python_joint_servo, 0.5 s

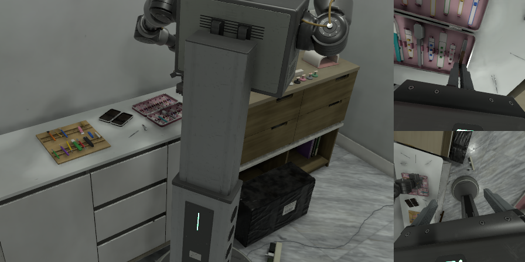R joints 140 -10 -132 102 -31 39 -156, 457 14 1272, 0 0 -100, 0 -100 0, 110. L joints 49 39 -82 70 -61 -22 2, 476 350 808, -1 0 -100, 93 -36 -1, 6. Torso joints 925. Base. Camera -1187 -377 1828, 78 31 -54, 41 -91 6
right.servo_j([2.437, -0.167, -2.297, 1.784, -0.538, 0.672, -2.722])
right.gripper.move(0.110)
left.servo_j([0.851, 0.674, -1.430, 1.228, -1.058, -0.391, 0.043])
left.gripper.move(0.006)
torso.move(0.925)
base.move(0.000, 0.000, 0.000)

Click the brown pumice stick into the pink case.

left.servo_j([0.845, 0.673, -1.433, 1.228, -1.042, -0.398, 0.034])
left.gripper.move(0.000)
